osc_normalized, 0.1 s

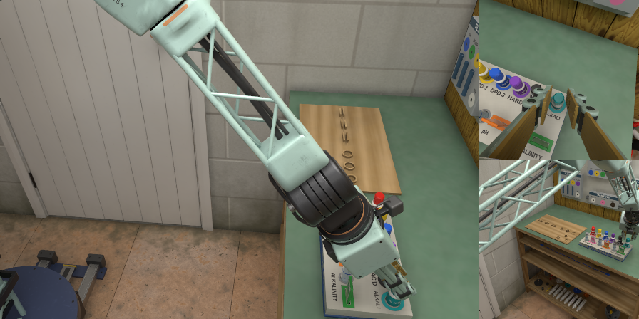R 1135 -138 101, 55 15 -82, 27 -96 0, 32. Camera 887 -667 821, -9 76 -64, 99 11 0

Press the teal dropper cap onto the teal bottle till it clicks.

[0.000, 0.001, 0.017, 0.000, 0.000, 0.000, 0.58]
